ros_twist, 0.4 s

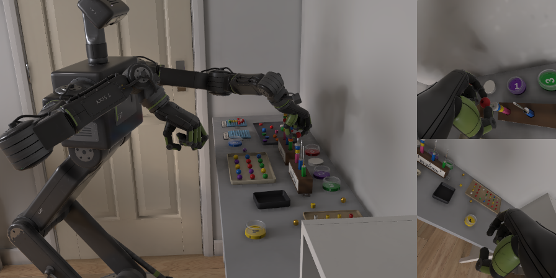R 390 -286 238, 0 1 -100, 99 16 0, 13, tips 17 27 106, 18 67 107, 7 44 74, -10 40 66, -21 39 60. L 641 145 136, 0 1 -100, -70 -71 -1, 7, tips 17 -31 107, 18 -62 108, 6 -44 70, -10 -41 63, -21 -39 57. Base. Camera 729 -1329 660, -24 91 -34, 97 25 -4

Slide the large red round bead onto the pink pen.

right_twist: {linear: {x: 0.000, y: 0.000, z: 0.000}, angular: {x: 0.00, y: 0.00, z: 0.00}}
right_gripper: {position: 0.013}
right_thumb: {thumb_x: 0.000, thumb_y: 0.000, thumb_z: 0.000}
right_index: {index_x: 0.000, index_y: 0.000, index_z: 0.000}
right_middle: {middle_x: 0.000, middle_y: 0.000, middle_z: 0.000}
right_ring: {ring_x: 0.000, ring_y: 0.000, ring_z: 0.000}
right_little: {little_x: 0.000, little_y: 0.000, little_z: 0.000}
left_twist: {linear: {x: -0.001, y: -0.002, z: -0.040}, angular: {x: 0.00, y: 0.01, z: 0.00}}
left_gripper: {position: 0.005}
left_thumb: {thumb_x: 0.000, thumb_y: 0.000, thumb_z: 0.000}
left_index: {index_x: 0.000, index_y: 0.000, index_z: 0.000}
left_middle: {middle_x: 0.000, middle_y: 0.000, middle_z: 0.000}
left_ring: {ring_x: 0.000, ring_y: 0.000, ring_z: 0.000}
left_little: {little_x: 0.000, little_y: 0.000, little_z: 0.000}
cmd_vel: {linear: {x: 0.000, y: 0.000}, angular: {z: 0.000}}
